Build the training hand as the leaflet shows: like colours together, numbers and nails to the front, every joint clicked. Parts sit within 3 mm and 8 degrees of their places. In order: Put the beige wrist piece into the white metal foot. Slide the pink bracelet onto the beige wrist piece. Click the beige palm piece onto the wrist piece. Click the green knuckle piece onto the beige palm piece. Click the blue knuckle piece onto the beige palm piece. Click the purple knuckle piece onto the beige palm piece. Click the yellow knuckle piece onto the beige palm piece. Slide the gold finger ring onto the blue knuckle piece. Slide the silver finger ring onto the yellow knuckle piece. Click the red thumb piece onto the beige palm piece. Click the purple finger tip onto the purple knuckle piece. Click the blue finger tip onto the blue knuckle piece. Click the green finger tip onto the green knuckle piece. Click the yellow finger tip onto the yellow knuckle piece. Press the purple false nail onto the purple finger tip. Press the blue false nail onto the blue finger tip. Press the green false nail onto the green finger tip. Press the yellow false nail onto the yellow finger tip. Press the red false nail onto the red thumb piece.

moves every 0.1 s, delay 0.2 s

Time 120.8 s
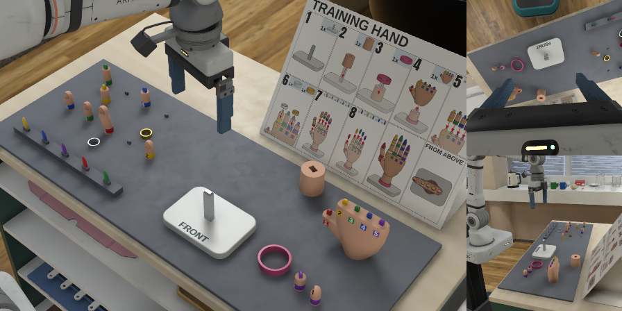C543 R487683471501600500440501580110e420613408

hold
R504505502
R511512506500499500500
R520521511500497500500
R528529515500496500490
R532534517500496500500
R534536517500496500486
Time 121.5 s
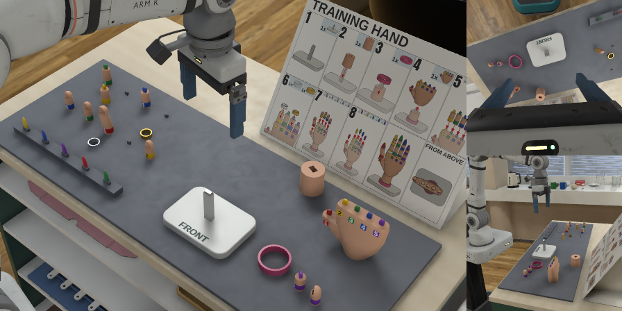C543 R493689475501600500438501579106e424614412

R534536518501495500500
R534537518501495499483
R535537518500496499500
R535536517500496500488
R534536518501496500500
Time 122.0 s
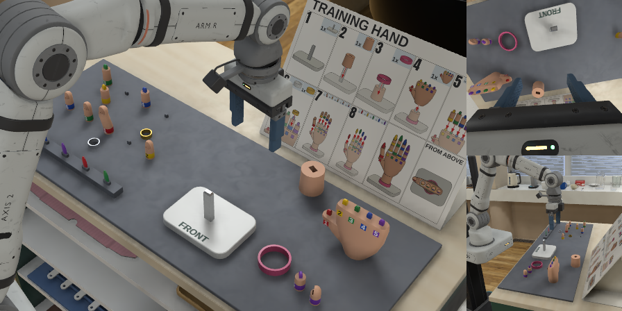C543 R513711485500600500431500573074e445625429

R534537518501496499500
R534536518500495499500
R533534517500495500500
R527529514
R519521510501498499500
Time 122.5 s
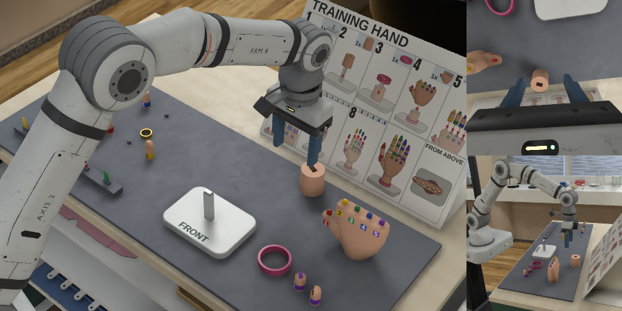C543 R530728494500600500426500567067e460637439

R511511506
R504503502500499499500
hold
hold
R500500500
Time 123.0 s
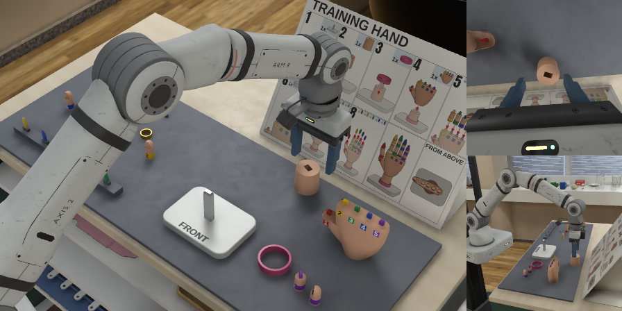C543 R537736498500600500424500565067e468647444

hold
R497500501
R488499504
R479499508
R476499510
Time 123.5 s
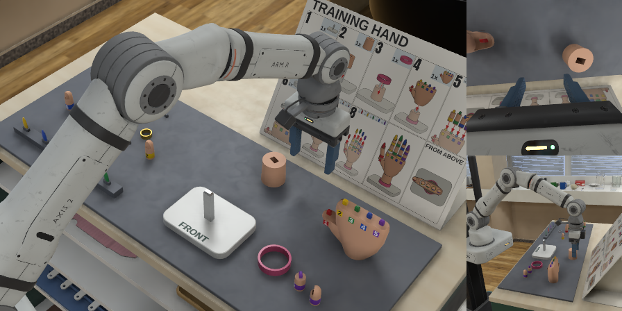C543 R536736498500600500424500565067e468647444

R479500508
R487500504
hold
R500500500
hold
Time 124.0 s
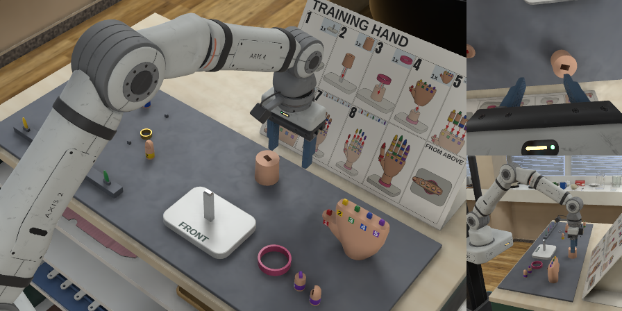C543 R526736502501600500424500565067e462642445

R498500501
R489500504
R481502507501500500500
R477505509
R479510507
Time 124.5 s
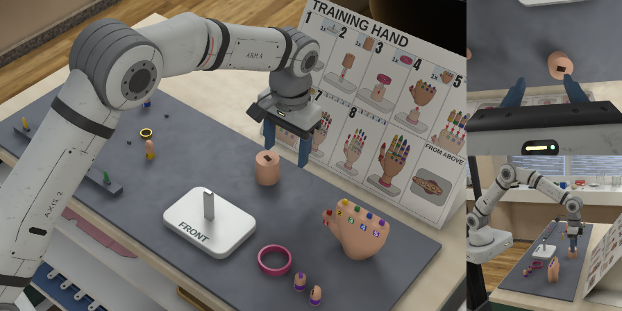C543 R524736503500600500424500565067e461642445

R487517505
R495521502
R499521500
R500517500
R500509500
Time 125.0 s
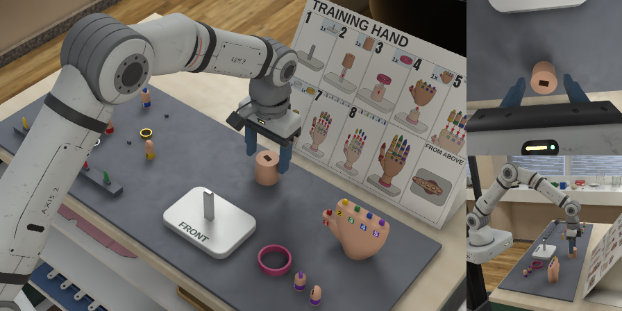C543 R517745506500600501424500565067e459642448

R500503499
R500500499500500500460
R500499500500500500460
R500499500500500500460
R500500500500500500460
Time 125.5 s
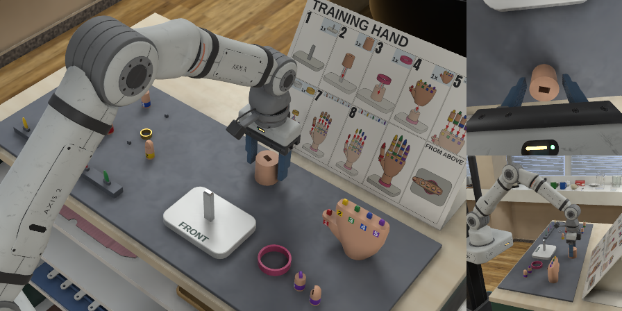C543 R517748506500600501424500565054e460643449

R500500500500500500460
R500500500500500500490
R500500500500500500490
R500500500500500500490
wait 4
R500490500500499500500
R498478498500498500500
R491469491500496500500
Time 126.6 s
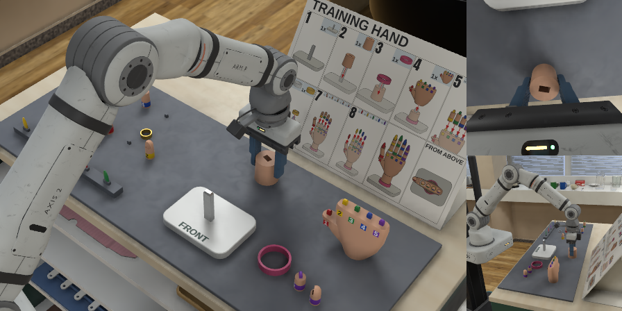C543 R517747506500600501424500565045e459643448

R484466482500494500500
R476468473500492500500
R471473467500491500500
R468476465500491500500
R468478465499492500500
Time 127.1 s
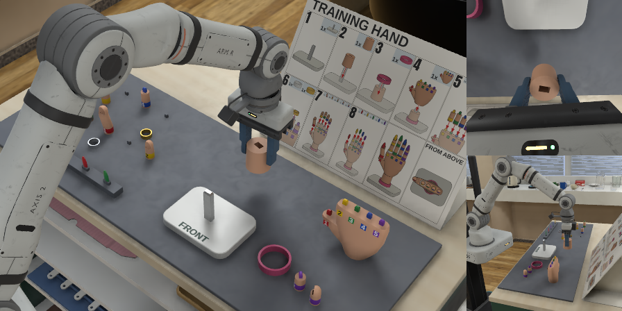C543 R510733499500600501418500558045e451633440

R468482465499492500500
R469487466499492501500
R476493473500494501500
R484497481500496501500
R491499491
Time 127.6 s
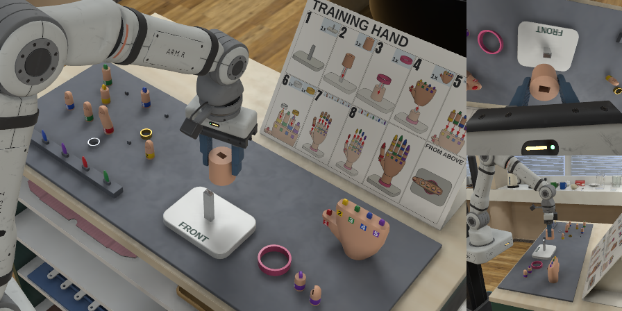C543 R492723479501600501410500543045e433618421

hold
R500500500
hold
hold
hold
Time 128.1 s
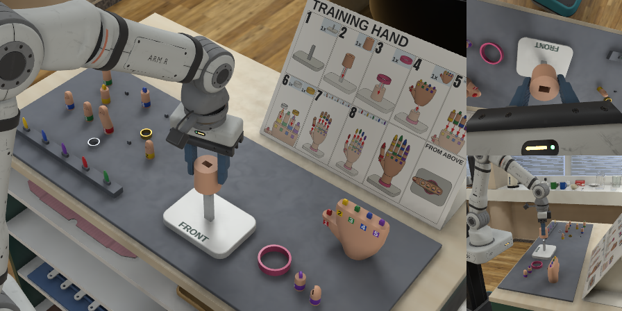C543 R489722475500600501409499541045e431617419

R500506500
R500512500500499499500
R500513501
R499511500
R499513500
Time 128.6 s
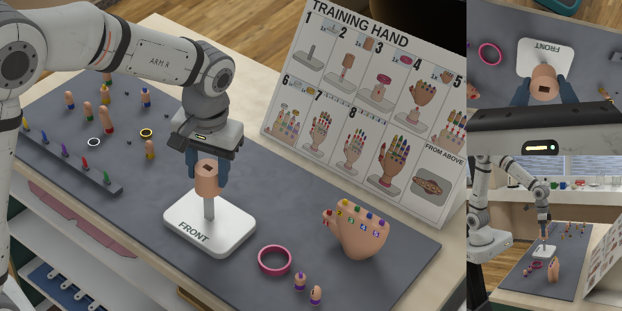C543 R489725475500600501409500541045e432618420

R500516500
R500520500
R500523499
R500524500
R500522500
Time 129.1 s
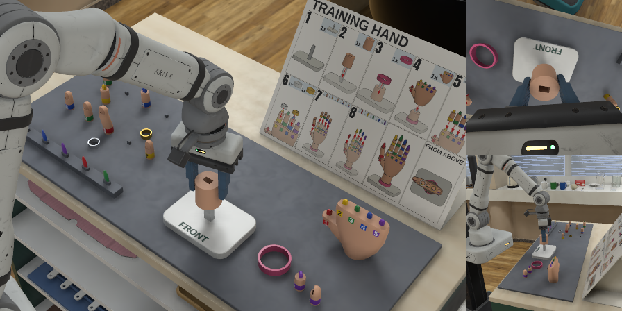C543 R489733476501600501409500540045e435619424

R500517500
R500512499
R500506499
R500502500
R500502500499500500500
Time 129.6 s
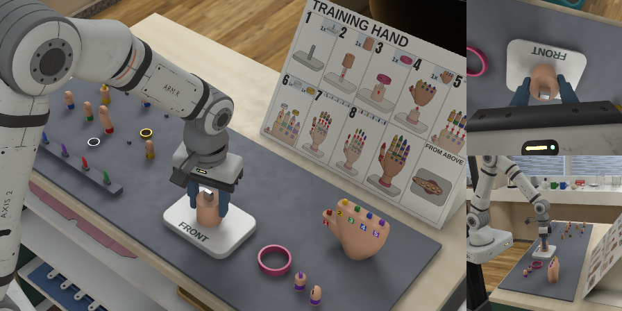C543 R489744476501600501409500540045e440622428

hold
hold
R499502500500500500515
hold
hold
R500502500
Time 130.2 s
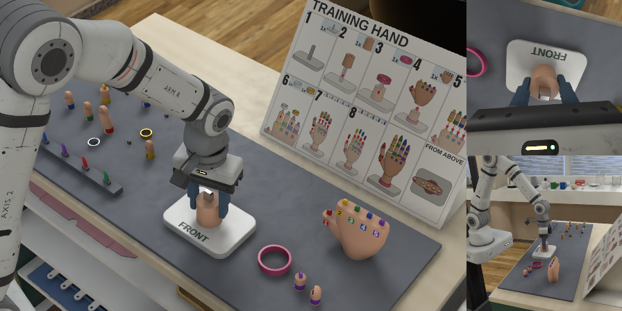C543 R489744476500600501409500540045e440622428

hold
hold
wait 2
R500491500
R500482500
R499476500
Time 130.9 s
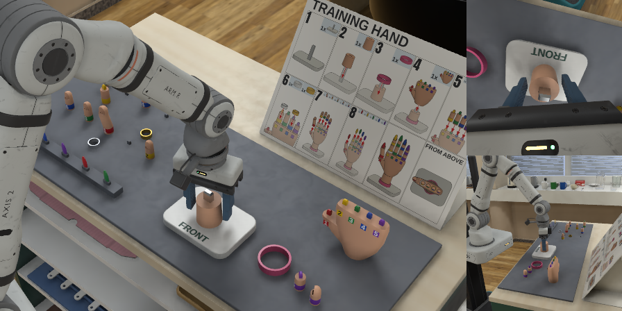C543 R489745476500600501409500540060e440623428

R501474499500499500500
R505472495500497500500
R512473490500495500506
R521484483500494500500
R530498476499493500514
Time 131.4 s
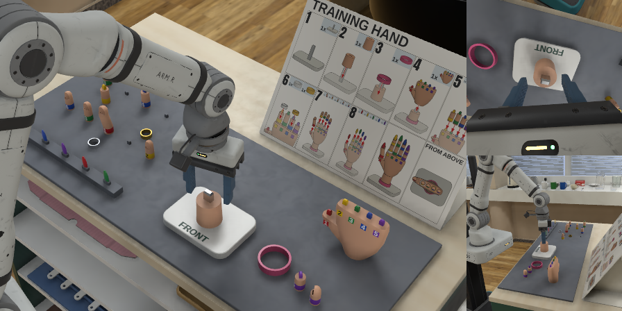C543 R490731474501600501407500538060e435619421

R535509472499493500500
R537513471500493500516
R536514471500492499500
R533513473500493499500
R525510479500495499500
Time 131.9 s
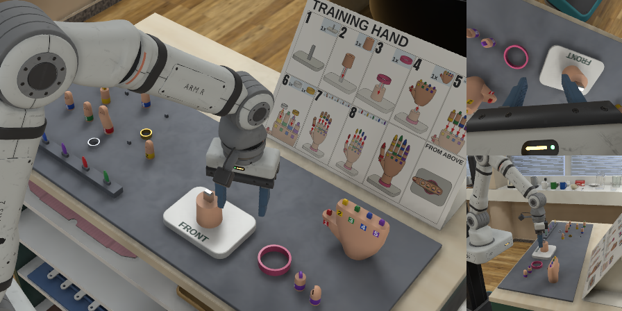C543 R505731462500600501404500527062e442621420

R517506486500496500500
R509503493
hold
hold
hold
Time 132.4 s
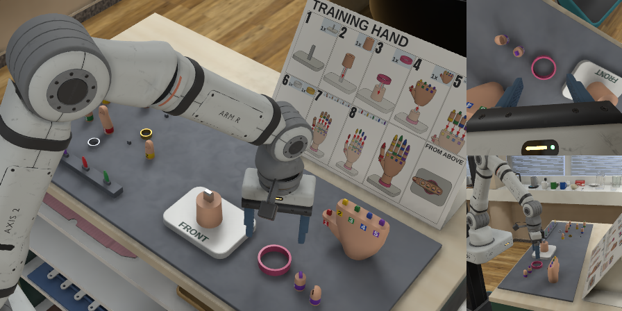C543 R517736453500600501402500518076e450624418

hold
R499511500
R499522500
R500530500499500500500
R500532500
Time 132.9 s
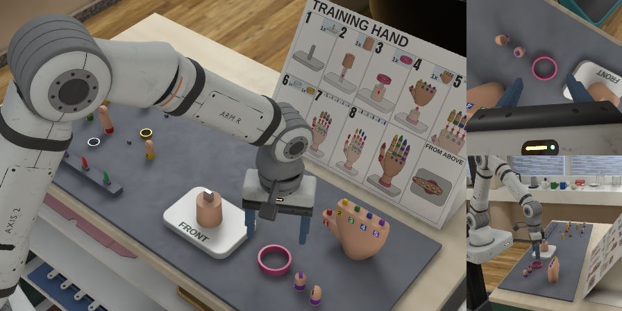C543 R517739453500600501402500518076e452625419

R499526500
R499517500
R499508500
hold
R500500500
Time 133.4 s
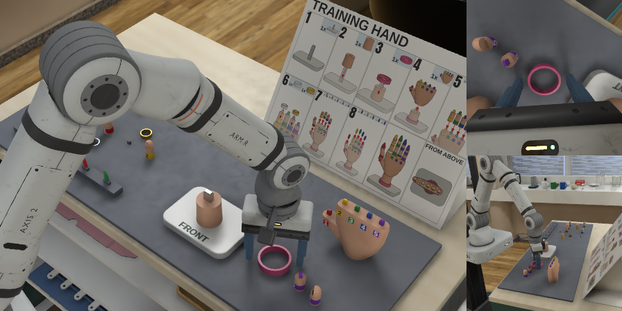C543 R517752453500600500402500518076e458629423

R500500500500500500460
R500500500500500500460
R500500500500500500460
R500499499500500500460
R500499499500500500460
R500500500500500500460
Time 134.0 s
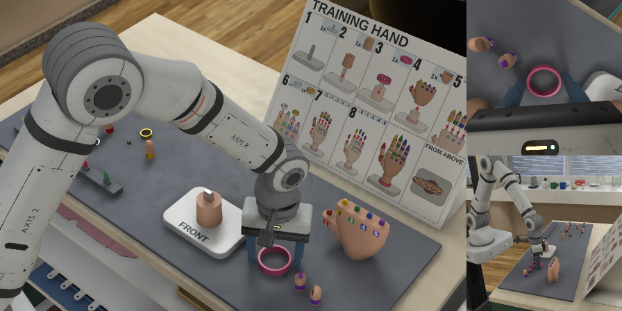C543 R517752453500600500402500518064e458629423

R500500500500500500490
R500500500500500500490
R500500500500500500490
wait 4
R499490500
R499478500
R496466503
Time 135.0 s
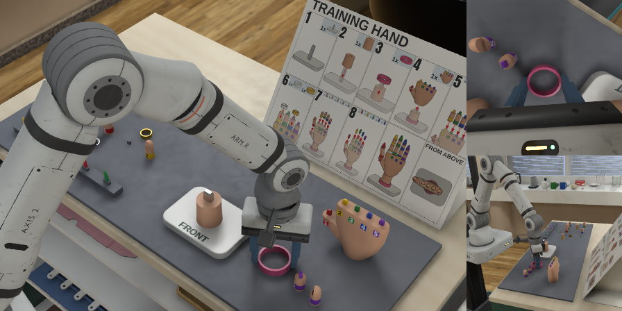C543 R517752453500600500402500518056e458629423

R491460507
R482462515
R472468523
R465476528
R463483530
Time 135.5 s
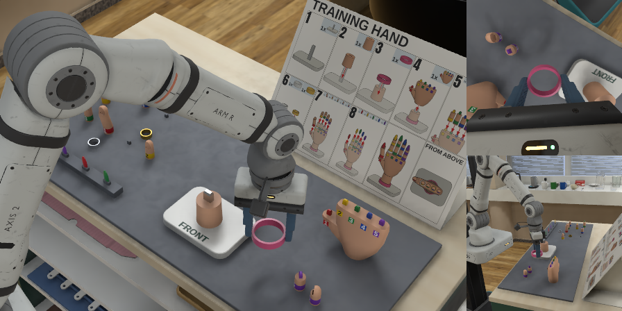C543 R513736456501600500402501518056e447623419

R463490530
R465496528
R472499522
R481500515
R491500508
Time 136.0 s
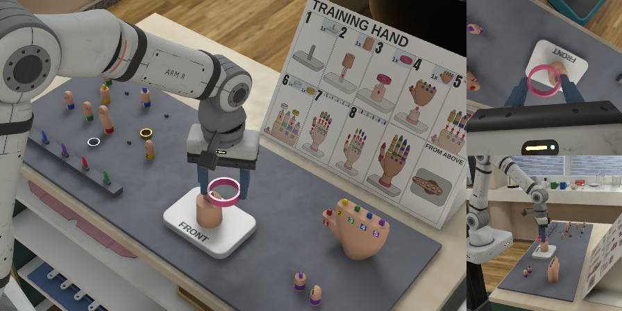C543 R494727471501600500402501518056e435619421

R497500503
hold
hold
R500509499
R500517499
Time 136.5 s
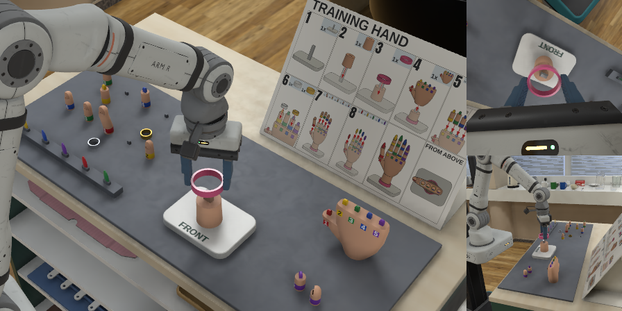C543 R489727475500600500402500518056e433618422

R500519500
R500516500
R500513500
R500512500
R500513500
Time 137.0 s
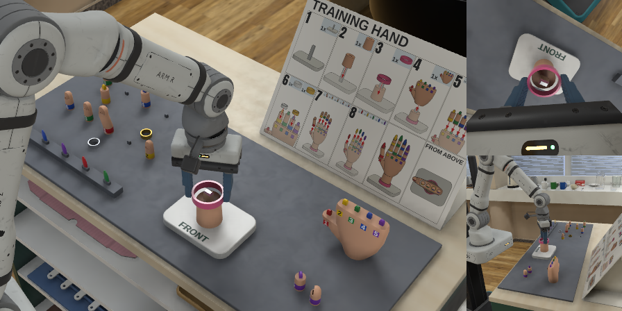C543 R489736475500600500402500518056e437620425

R500516500
R500520500
R500521500
R500517499
R500512499
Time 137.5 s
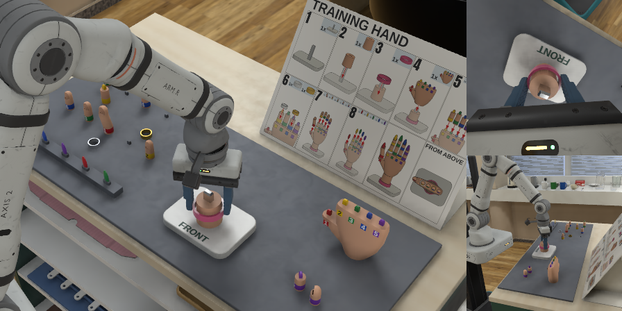C543 R489746476500600500402500518056e441623429

R500506500
hold
hold
R500501500500500500514
hold
hold
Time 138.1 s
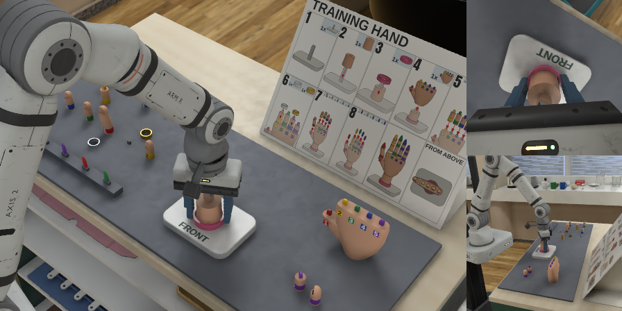C543 R489748475500600500402500518056e442624430

hold
hold
hold
R500491500
R500482500
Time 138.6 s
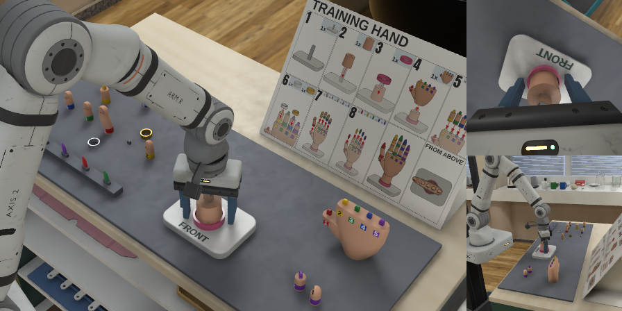C543 R489749475500600500402500518070e442624430

R500476500
R500474500
R500472500500497500500
R502469500500493500500
R509465498500488500500
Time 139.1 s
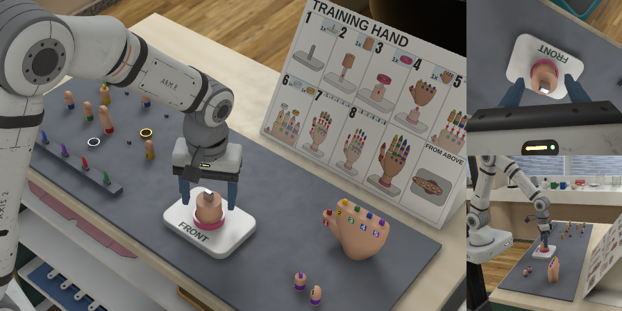C543 R489738475500600500402500517070e438621426

R517463496500484500497
R528470493500482500500
R538481490500482500500
R544492489500482500494
R545498489500482500493
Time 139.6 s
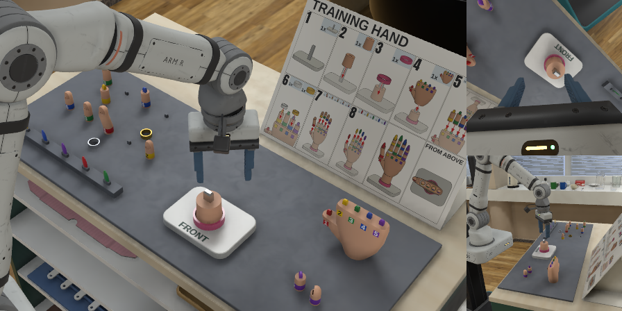C543 R498721473500600500400500491067e435618420

R545501489500482499500
R546503488500482499495
R545503488499482499500
R545502489500482499500
R545502489500482500500
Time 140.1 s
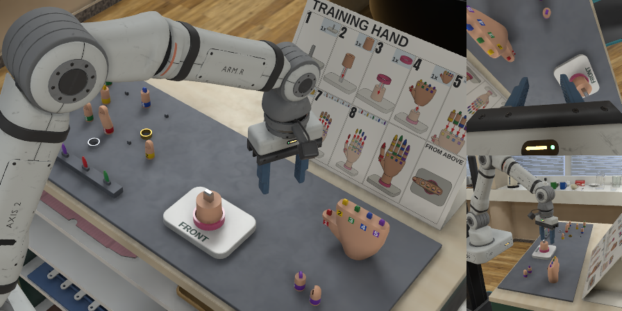C543 R525720466500600500410500455055e451626423

R545502488500482500500
R543503489500483499500
R540502490500484499500
R531501492500487499500
R522501494500492500500
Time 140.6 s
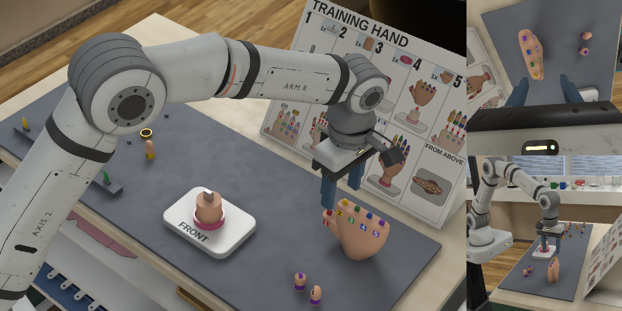C543 R546721461500600500427500431055e464634424

R510500497500496500500
R503500499
R500499500500500499500
R500499500
R500501500
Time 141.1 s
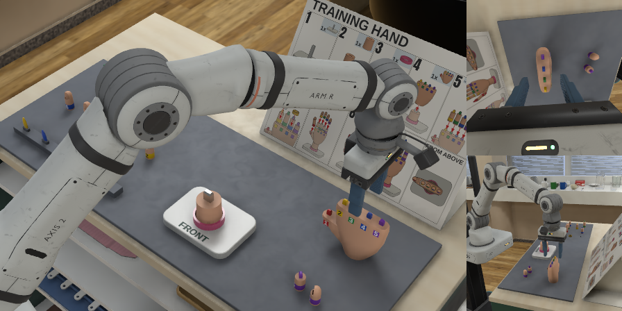C543 R554722459500600500435500424055e471639424

R500509500
R500517500
R500523499500501500500
R500525499
R499520500
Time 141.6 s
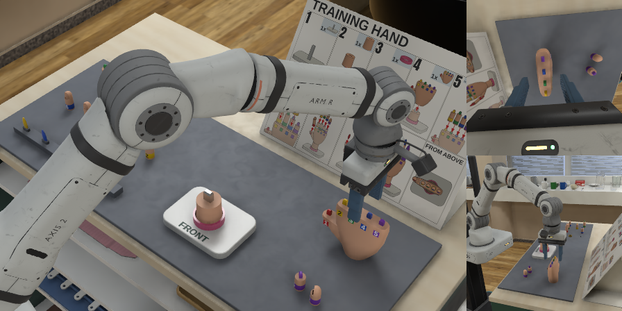C543 R554727459500600500435500424055e472640424

R499514500
R500507500
hold
hold
R499499500500500500460
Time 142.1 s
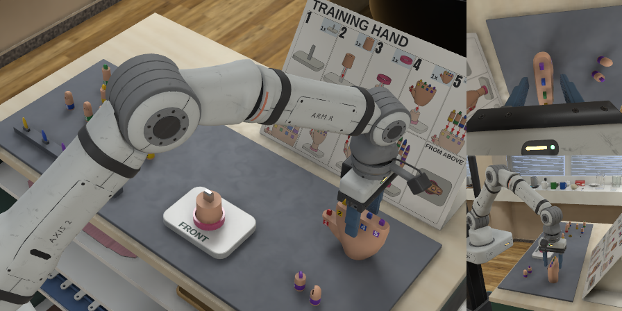C543 R554735459500600500435500424055e474642425

R500499500500500500460
R500500500500500500460
R500500500500500500460
R500500500500500500464
hold
hold
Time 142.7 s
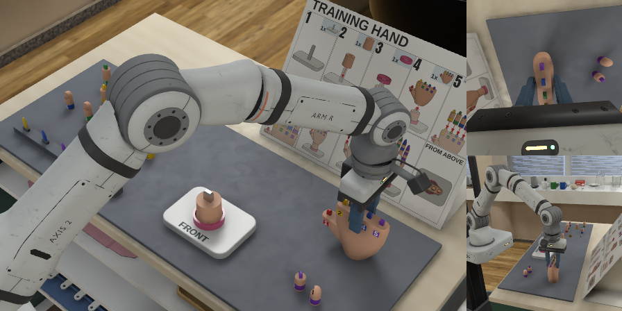C543 R554735459500600500435500424032e474642425

hold
R500490500
R500480500
R499471500
R497467500
R491461502
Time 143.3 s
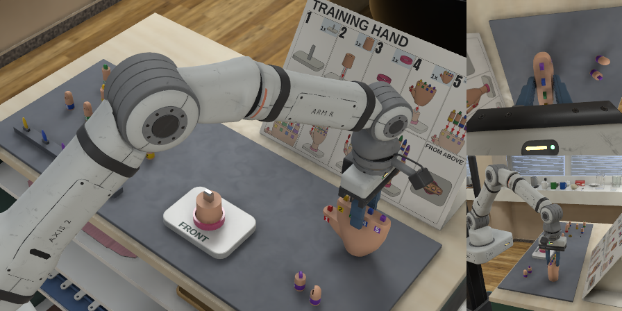C543 R554729459500600500435500424031e472641425

R482457504
R467464508
R455476511
R449489513
R447496514
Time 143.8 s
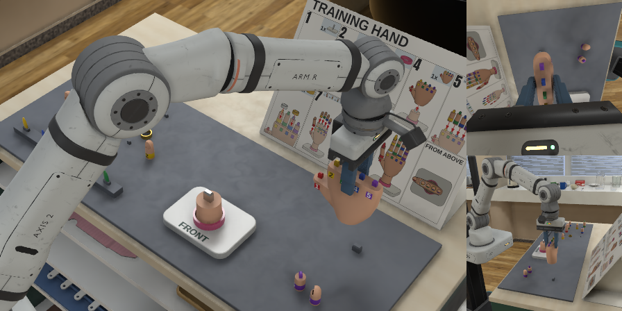C543 R543711461501600500435500424031e459630422

R447500514
R446500513
R446500513
R446500513
R448500513
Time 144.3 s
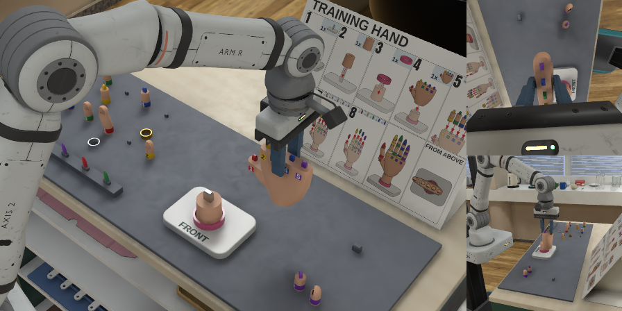C543 R518709468501600500435501424031e444621420

R451500512
R462500510
R474499507
R487499503
hold
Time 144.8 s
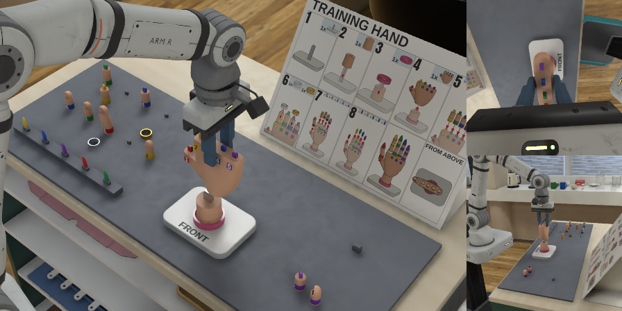C543 R492710474501600500435501424031e429616416

R500500500
hold
hold
R500504500
R500510500
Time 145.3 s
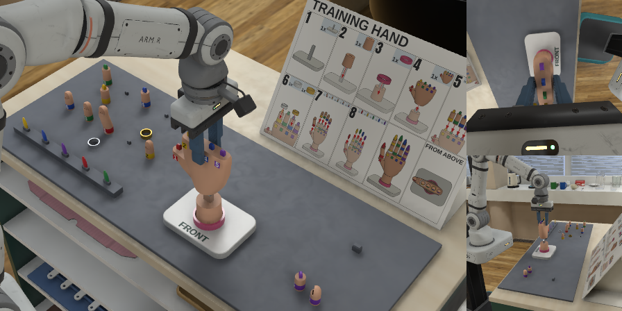C543 R489710475500600500435500424031e427616416

R501512500
R501510500
R500509500
R499510500
R499510500
